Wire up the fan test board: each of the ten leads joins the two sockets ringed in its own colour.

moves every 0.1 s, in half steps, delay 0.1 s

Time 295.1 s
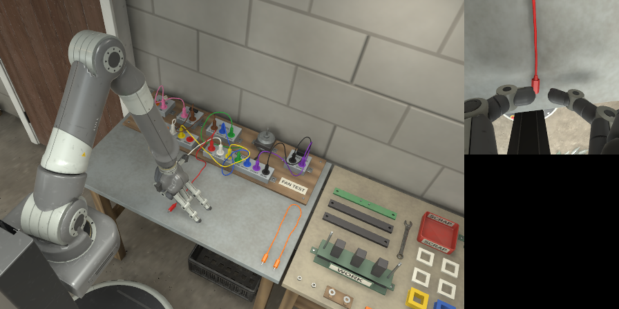C551 R470814449509599495584490447017t500479657i530625657m500519660r470624657e435652440

R498504499
hold
hold
R497506503
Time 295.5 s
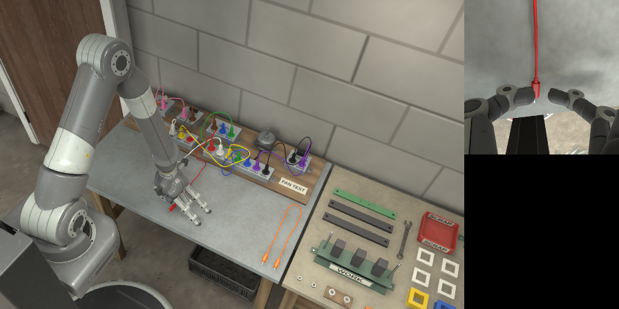C551 R470817448509599495584490447017t500479657i530625657m500519660r470624657e437654442

R491512507
R493516504
R496518501
R500516500
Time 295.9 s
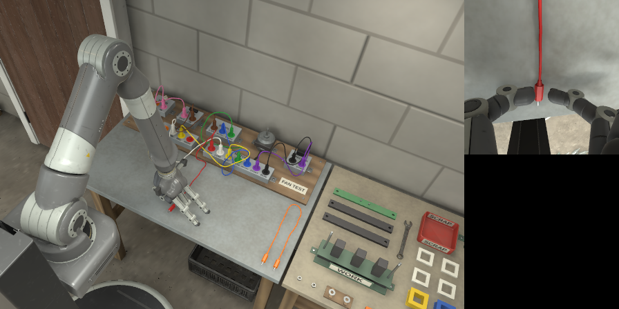C551 R468819449509599495584490447017t500479657i530625657m500519660r470624657e438655443

R500514500
R500510500
R500506500
hold
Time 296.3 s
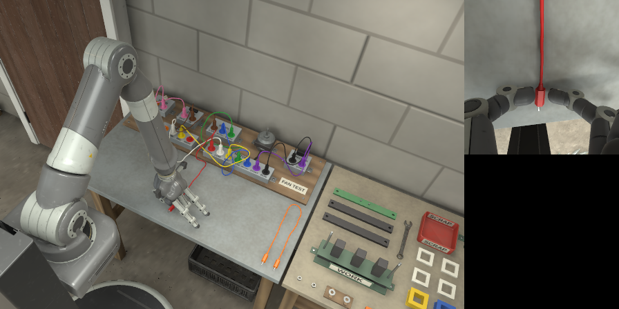C551 R468823449509599494584490447017t500479657i530625657m500519660r470624657e440658444

hold
hold
Rt500504500m500495500
hold
Rm500495500
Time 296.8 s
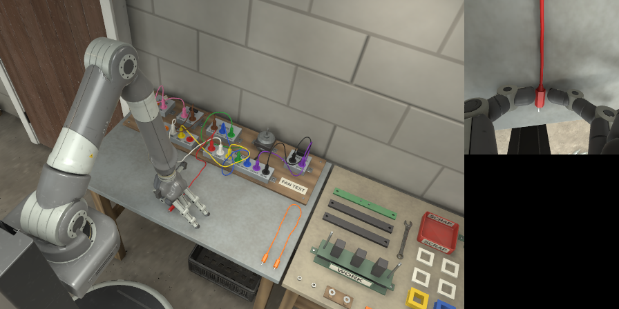C551 R468823449509599495584490447013t500480657i530625657m500517660r470624657e440658444

Rt500504500m500495500
Rm500495500
Rt500500501m500495500
Rt500501498i500498502m500496497r500499501
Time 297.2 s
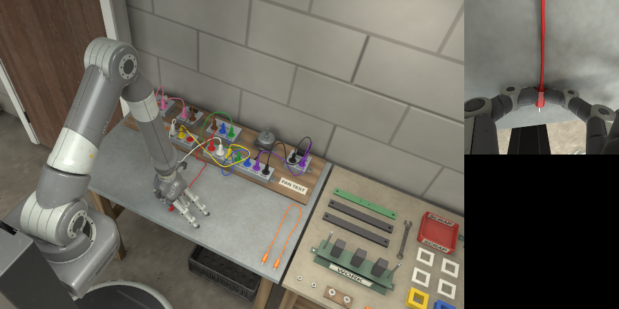C551 R468823449509599495584490447006t500483658i530625657m500513661r470624657e440658444

Rt500502498i500495504m500495496r500496504
R500502500t500505498i500494505m500493496r500494505
Rt500506498i500494505m500492496r500494505
Ri500492506r500496504
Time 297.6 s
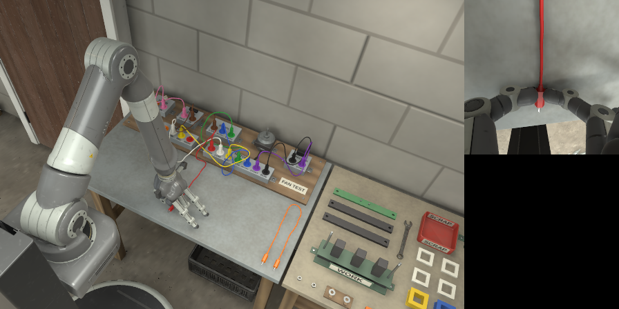C551 R468823449509599495584490447005t500483657i530620661m500512660r470619662e440658444

Rt500506497i500492506m500490495r500498501
Ri500492505r500499501
R500496500t500506497i500493505m500489494r500496503
R500490500t500507496i500493504m500488493r500493504
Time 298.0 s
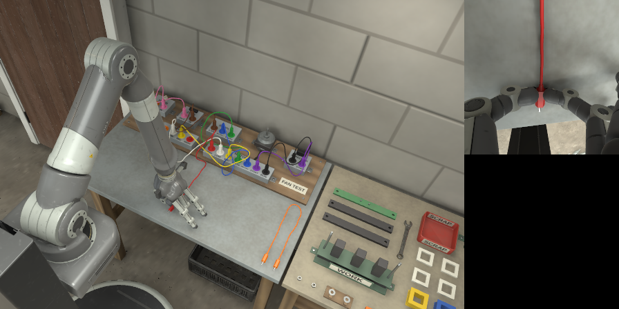C551 R468823449509599495584490447005t500484658i530611668m500512660r470615665e440658444

R500482500i500493504m500487493r500496503
R500478500t500508496i500494503m500486492r500496503
R501468504504504499500i500493503r500494504
R501448510509514495500t500509495i500494503m500485491r500497502
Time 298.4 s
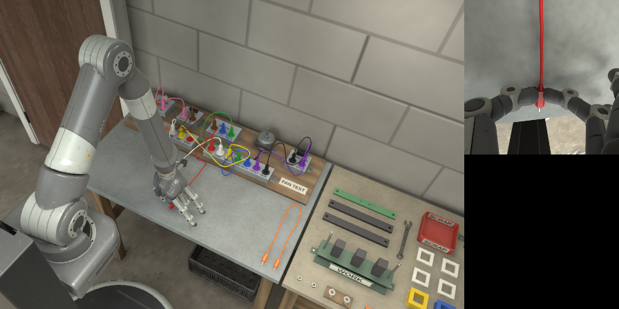C551 R468819449509599495584490446005t500484658i530603672m500512660r470610669e438655443

R502436514516528491500i500494503
R499438519525540487500r500499500
R501444527531548483500
R502452531532552481500i500498501r500497501
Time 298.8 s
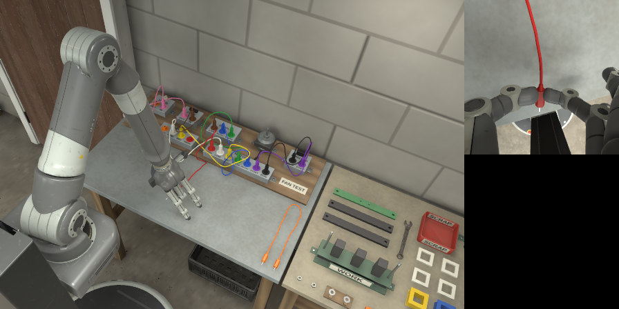C551 R469806453517598507567494426005t500484658i530597675m500512660r470605672e433644433

R503458539531550479500i500498501r500495502
R503462547531550477500r500494503
R502466558529546471500r500494503
R501470564528540465500r500494503
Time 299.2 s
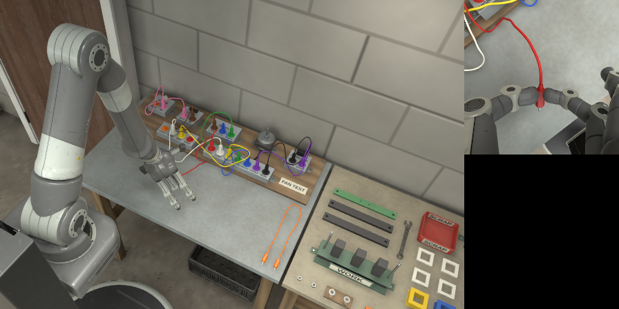C551 R470796463539590519534505406005t500484658i530595676m500512660r470600674e430639427

R503476576525532456500
R505482586521524448500
R506490594514518446500
R505496600506514446500
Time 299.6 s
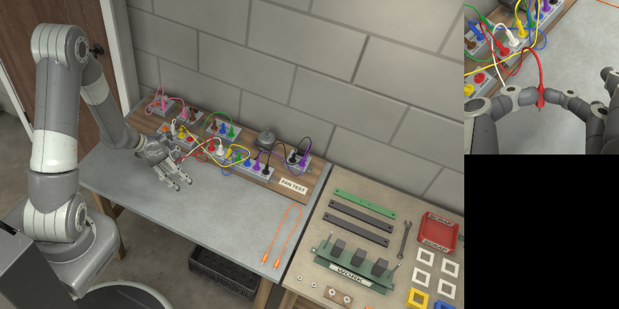C551 R472791480570569521515514402005t500484658i530595676m500512660r470595676e415646439

R507500598498516455500e438598576
R508502589495522466500e465590562
R510504578493528477500
R508506573491530484500
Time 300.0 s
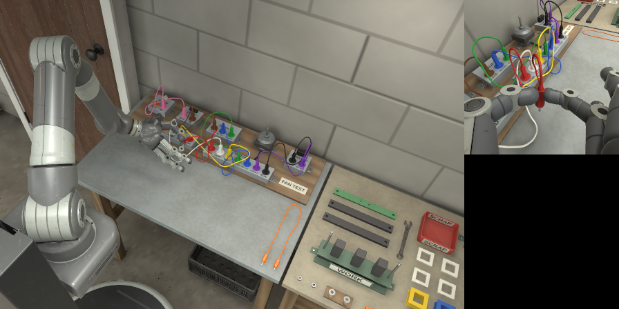C551 R474790500589545507503509400005t500484658i530595676m500512660r470595676e402666455

R508508566490530488500
R511510561491528490500
R512514559493526491500
R514522556494522493500
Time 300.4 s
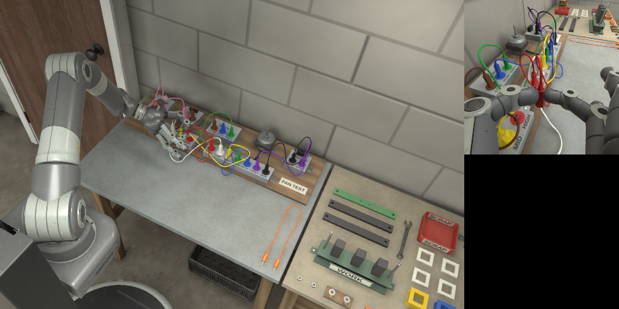C551 R476791513591537483481502402005t500484658i530595676m500512660r470595676e403685464

R515530552495514495500
R516538535
R514538519502500499500
R507522509
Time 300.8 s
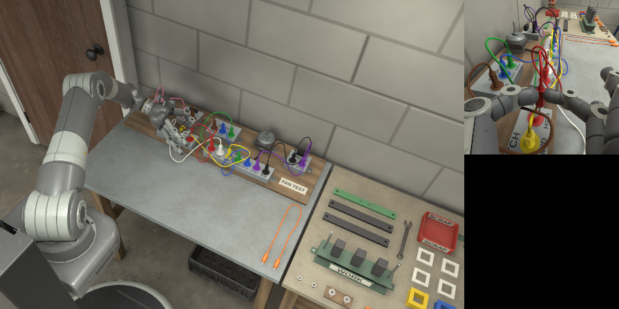C551 R480799522590534473471499404005t500484658i530595676m500512660r470595676e407706470

hold
hold
hold
hold
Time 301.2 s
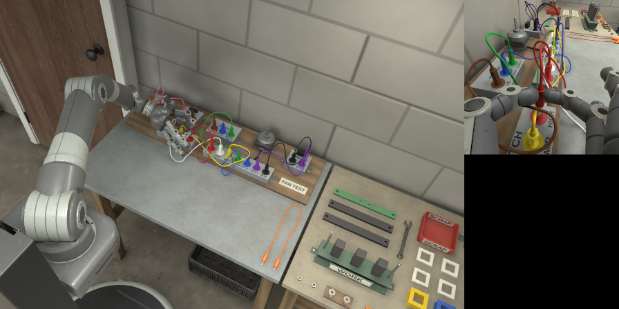C551 R480800523590534473472500404005t500484658i530595676m500512660r470595676e408709470

R499494498
R499488496
R497486490
R494492487
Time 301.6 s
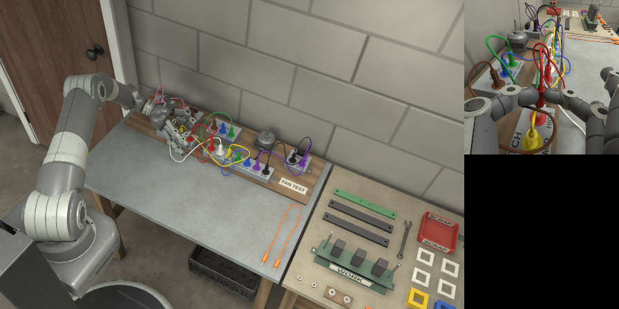C551 R480799522590534474472500404005t500484658i530595676m500512660r470595676e408707470

R495504489
R496512493
R499516496
R501516502
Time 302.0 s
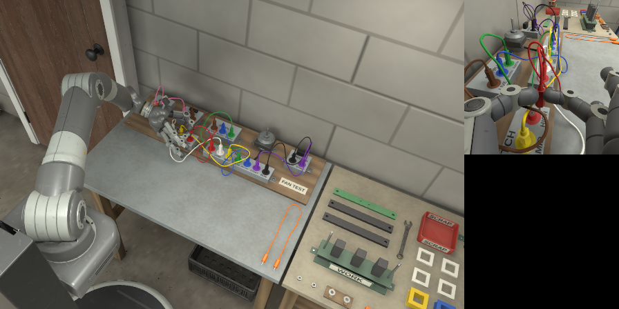C551 R479800520590534474472500404005t500484658i530595676m500512660r470595676e407706470

R504510507
R505504511
R506500513e511514503
R507500510e515510502
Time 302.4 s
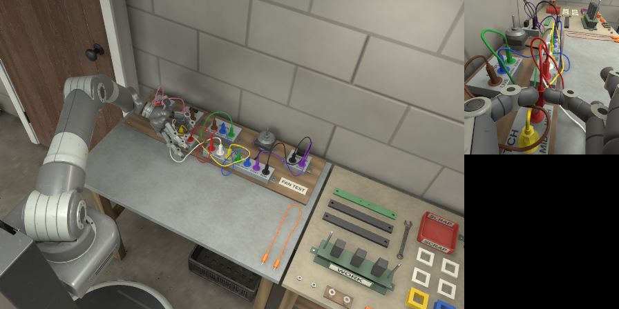C551 R479802522590534473472500404005t500484658i530595676m500512660r470595676e407709470

R506500507e513504501
hold
hold
hold
R499502498
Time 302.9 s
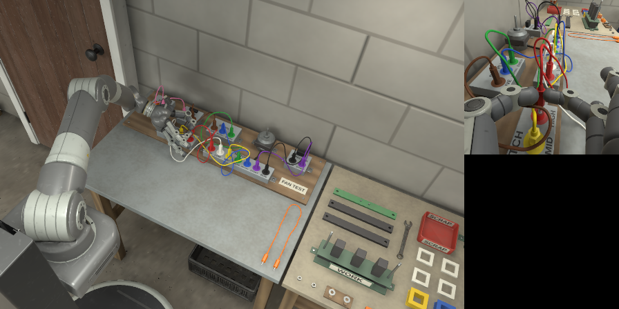C551 R480802523590534474472500404005t500484658i530595676m500512660r470595676e410710470

R501502496
R501506498
R500508500
R500508500
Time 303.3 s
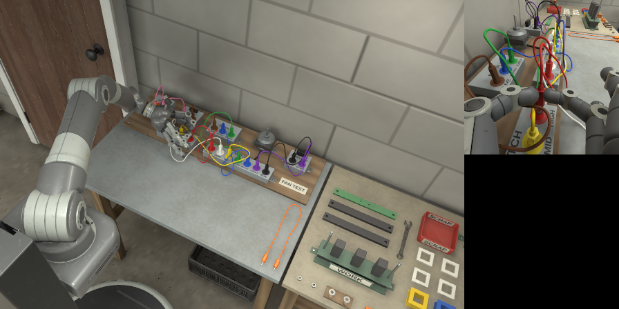C551 R480803523590534474472500404005t500484658i530595676m500512660r470595676e410710470

hold
R496504499
R490504503
R487504504
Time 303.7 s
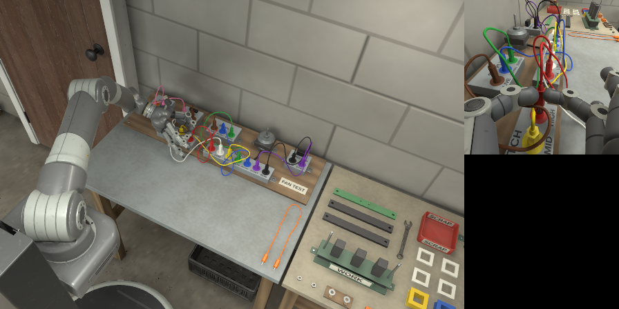C551 R480803523590534474472500404005t500484658i530595676m500512660r470595676e410711470

R485504504
R485502504
R485502504e502502499
R487502504e508500500
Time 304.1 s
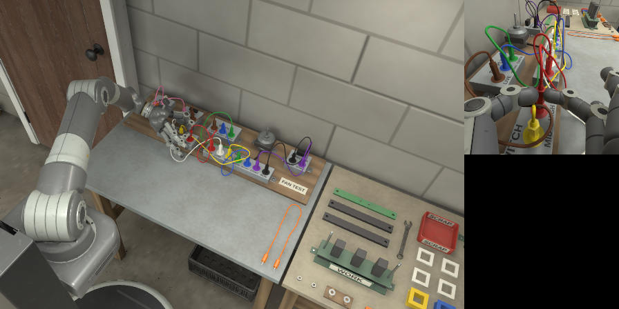C551 R478803523590534473472500404005t500483658i530595676m500512661r470595676e409712470

Re500500500
hold
hold
hold
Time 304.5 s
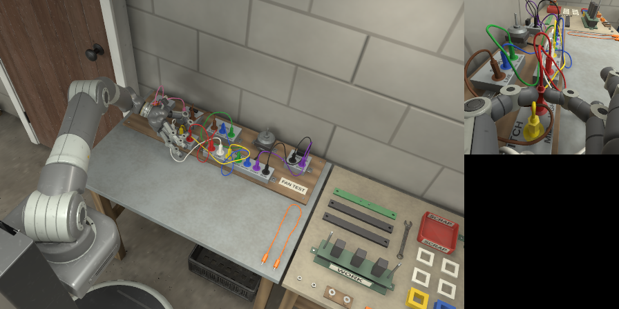C551 R477803524590534473472500404006t500483659i530595676m500512661r470595676e409713470

Rt500512493i500501500m500481488r500501499
R494504502t500518488i500502499m500472480r500502499
R492506502t500520487i500501500m500469477r500501499
R492508502t500521486
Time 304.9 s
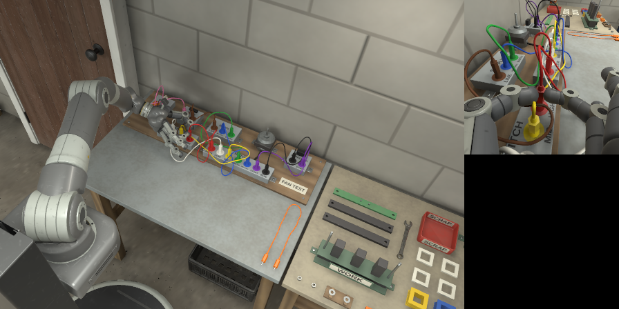C551 R477803524590534473472500404005t500483659i530596676m500512661r470596676e409713470

R492512502i500499500m500468476r500499500
R492514502
R494514502
R492516500
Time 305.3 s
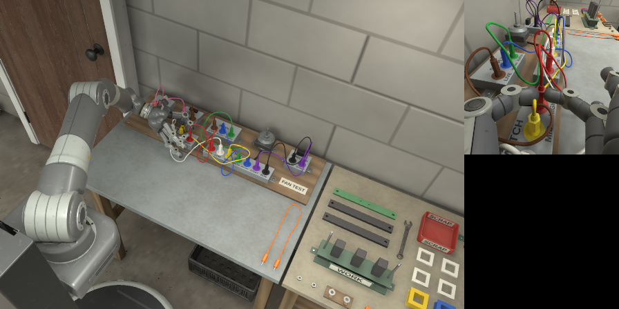C551 R477805524590533473472500404005t500484659i530595676m500513662r470595676e409714470

R492518500
R492520500
R492522500
R492522500
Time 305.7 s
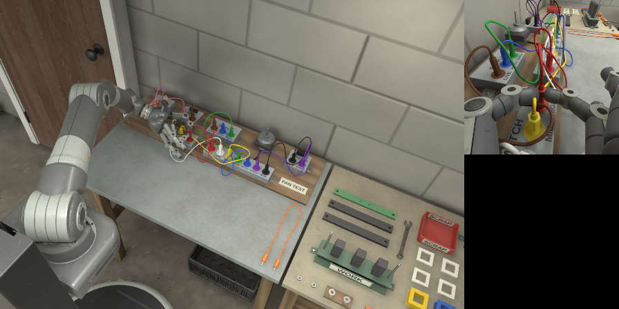C551 R477806524591533474472500404005t500484659i530595676m500512662r470595676e409715470

R492520500
hold
R492512502
R492506502
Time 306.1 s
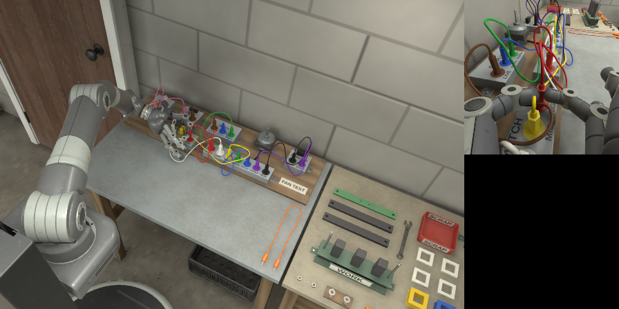C551 R477806524591533474472500404005t500484659i530595676m500513662r470595676e409716470

hold
hold
R496502501
R501498502
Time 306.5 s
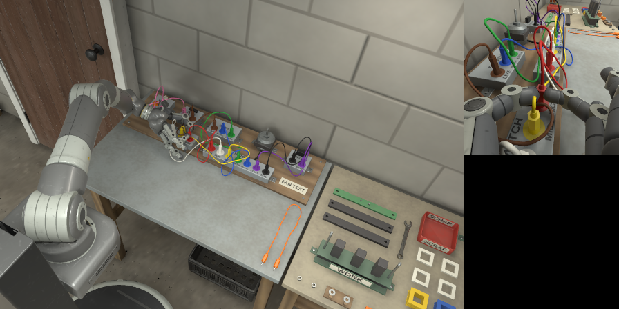C551 R477806524590534473472500404005t500484659i530595676m500512662r470595676e409716470

R501496502
R501494502
R501494502
R499492502
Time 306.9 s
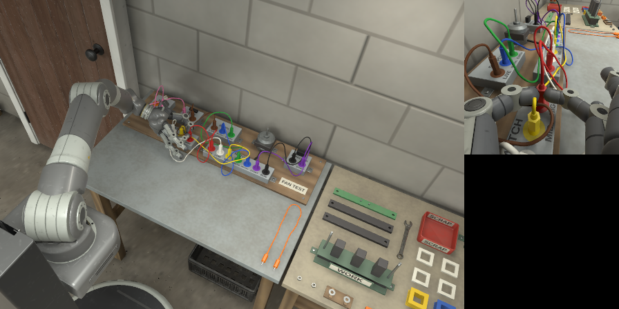C551 R478806524590534473472500404005t500484659i530595676m500512662r470595676e410715470

R499492502
R499492502
R499494502
R499494502
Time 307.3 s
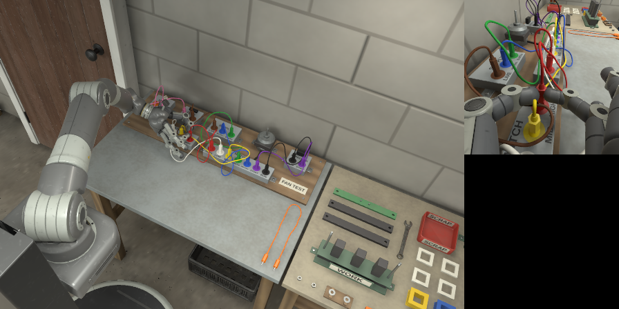C551 R478805524590534473472500404004t500485659i530595676m500512662r470595676e410714470

R498492501
R498492501
R499492502
R498494501
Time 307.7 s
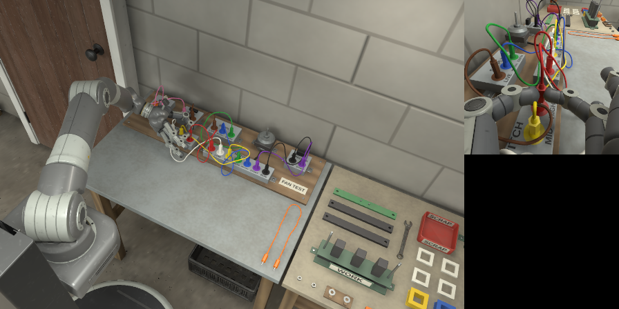C551 R478804524590534474472500404004t500485659i530595676m500512662r470595676e410713470

R498494501
R498490501
R500488500
R500490500
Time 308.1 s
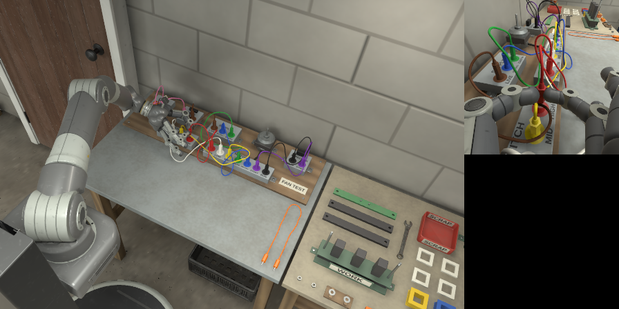C551 R477802524590534474472500404004t500485659i530595676m500512662r470595676e409711470

hold
hold
hold
R501486498t500518488i500499501m500471479r500499501
R501472498t500516490m500474483
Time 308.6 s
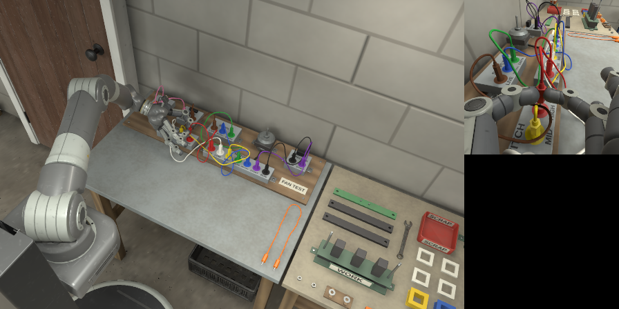C551 R477801524590534474472500404004t500485659i530595676m500512662r470595676e409710470

R500462500t500514491m500476485
R501462504t500513492m500478486
R505468509m500479487
R507482510t500512493m500480488
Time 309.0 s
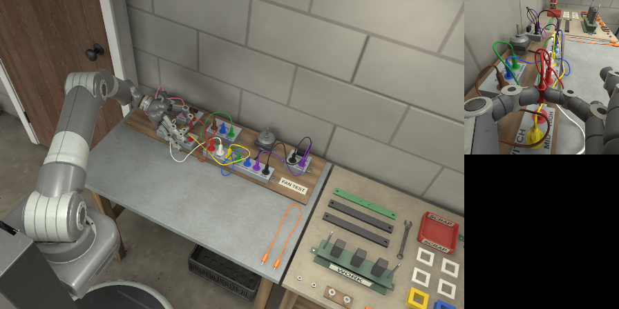C551 R478794524590534474472500404004t500484659i530594677m500512662r470594677e409704469

R506498513m500481488
R505512511t500511493
R504526507m500482489
R503536503
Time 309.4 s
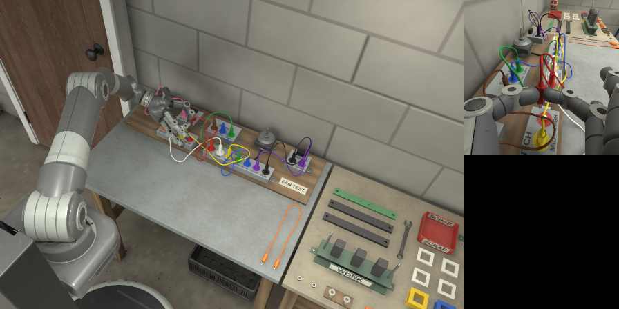C551 R479793527590534473472500404004t500485659i530594677m500512662r470594677e410706470

R502536501
R500532500
R499522498
R499512496
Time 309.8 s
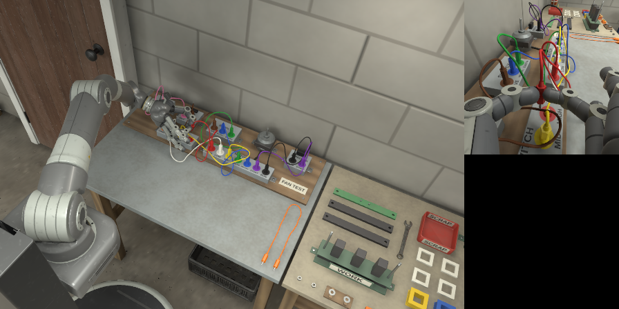C551 R479800527590534473472500404004t500485659i530594677m500512662r470594677e411713470

R496506493
R495502489
R494498487
R494498487
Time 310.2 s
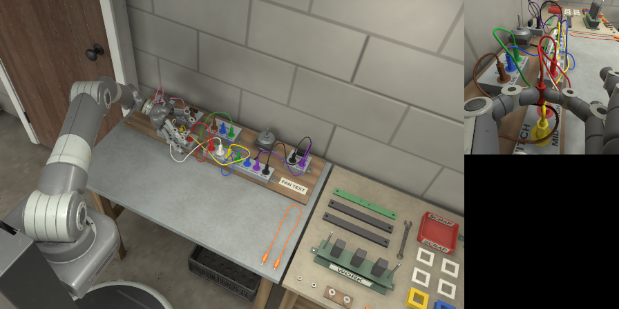C551 R478802526590534474472500404004t500485659i530594677m500512662r470594677e410713470

hold
hold
hold
R506494498
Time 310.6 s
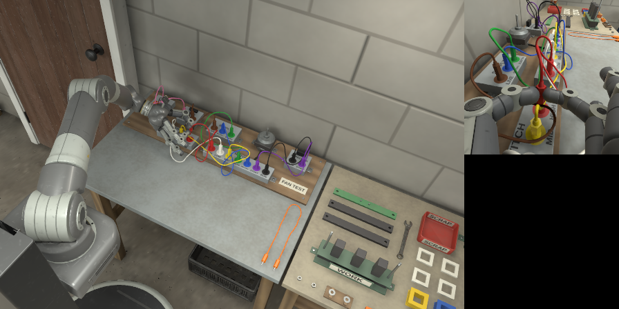C551 R478802524590534474472500404004t500485659i530594677m500512662r470594677e409711470

R510488499
R518484503
R521486507
R517494510
